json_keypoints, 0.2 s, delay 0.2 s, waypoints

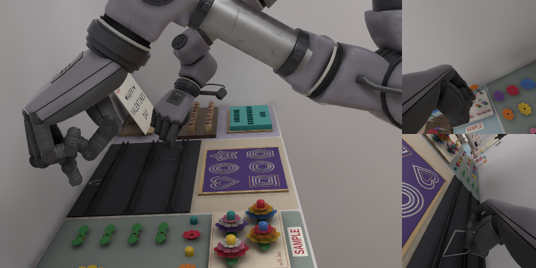R 264 -473 55, 34 -9 -94, 44 90 7, 0, tips 15 40 109, 21 51 108, 5 44 65, -12 41 58, -27 39 53. L 394 281 283, 0 0 -100, -100 0 0, 0, tips 21 -44 80, 20 -47 125, 5 -44 74, -11 -40 66, -27 -37 59. Base. Camera 315 870 500, -9 -95 -30, -99 12 -7
{"right": {"points": [223.4, -462.2, 167.4, 259.9, -482.3, 54.4, 268.6, -464.4, 55.8], "thumb": [15.0, 39.9, 108.8], "index": [21.2, 51.0, 108.0], "middle": [5.0, 43.8, 65.5], "ring": [-11.6, 41.1, 58.0], "little": [-27.4, 38.8, 52.5]}, "left": {"points": [394.0, 281.6, 402.8, 383.9, 281.3, 282.8, 403.9, 281.3, 282.8], "thumb": [20.6, -44.0, 80.2], "index": [20.4, -47.0, 124.5], "middle": [5.0, -43.8, 74.3], "ring": [-11.3, -39.9, 66.4], "little": [-27.0, -37.4, 59.2]}, "base": [0.0, 0.0, 0.000]}

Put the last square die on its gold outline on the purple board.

{"right": {"points": [145.3, -389.9, 184.4, 177.5, -406.4, 69.6, 185.2, -387.8, 70.8], "thumb": [16.0, 44.2, 106.5], "index": [21.3, 48.3, 106.8], "middle": [5.0, 44.9, 64.8], "ring": [-11.4, 41.1, 57.9], "little": [-27.2, 38.9, 52.4]}, "left": {"points": [393.8, 281.4, 402.8, 383.7, 281.4, 282.8, 403.7, 281.4, 282.8], "thumb": [20.5, -44.1, 80.3], "index": [20.8, -46.8, 125.0], "middle": [5.0, -43.8, 74.2], "ring": [-11.2, -39.9, 66.3], "little": [-26.9, -37.4, 59.1]}, "base": [0.0, -0.4, -0.001]}
